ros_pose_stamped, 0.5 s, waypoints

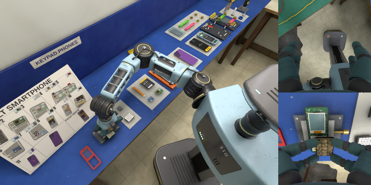R 477 -235 855, 1 0 -100, -87 -50 0, 22, tips 19 -19 109, 19 19 109, -19 19 109, -19 -19 109. L 363 195 1124, 0 0 -100, 0 -100 0, 112, tips 19 66 131, 19 -66 131, -19 -66 131, -19 66 131. Base. Camera 434 82 1600, -17 -53 -83, -96 28 2
right_pose: {position: {x: 0.4775, y: -0.2348, z: 0.8547}, orientation: {x: -0.865, y: 0.502, z: -0.003, w: 0.001}}
right_gripper: {position: 0.0220}
right_thumb: {thumb_x: 0.0186, thumb_y: -0.0190, thumb_z: 0.1087}
right_index: {index_x: 0.0186, index_y: 0.0192, index_z: 0.1089}
right_middle: {middle_x: -0.0186, middle_y: 0.0189, middle_z: 0.1089}
right_ring: {ring_x: -0.0186, ring_y: -0.0193, ring_z: 0.1086}
left_pose: {position: {x: 0.3633, y: 0.1948, z: 1.1236}, orientation: {x: 1.000, y: 0.000, z: -0.001, w: 0.001}}
left_gripper: {position: 0.1117}
left_thumb: {thumb_x: 0.0186, thumb_y: 0.0661, thumb_z: 0.1310}
left_index: {index_x: 0.0186, index_y: -0.0661, index_z: 0.1310}
left_middle: {middle_x: -0.0186, middle_y: -0.0661, middle_z: 0.1310}
left_ring: {ring_x: -0.0186, ring_y: 0.0661, ring_z: 0.1310}
base: {forward: 0.0000, left: 0.0000, turn_left: 0.000}

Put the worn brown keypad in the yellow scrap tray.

right_pose: {position: {x: 0.4043, y: -0.3453, z: 0.8621}, orientation: {x: -0.854, y: 0.520, z: 0.001, w: 0.000}}
right_gripper: {position: 0.0072}
right_thumb: {thumb_x: 0.0185, thumb_y: -0.0115, thumb_z: 0.1042}
right_index: {index_x: 0.0186, index_y: 0.0068, index_z: 0.1009}
right_middle: {middle_x: -0.0186, middle_y: 0.0069, middle_z: 0.1014}
right_ring: {ring_x: -0.0186, ring_y: -0.0078, ring_z: 0.1021}
left_pose: {position: {x: 0.3627, y: 0.1940, z: 1.1239}, orientation: {x: 1.000, y: 0.000, z: -0.001, w: 0.000}}
base: {forward: 0.0002, left: 0.0000, turn_left: 0.000}
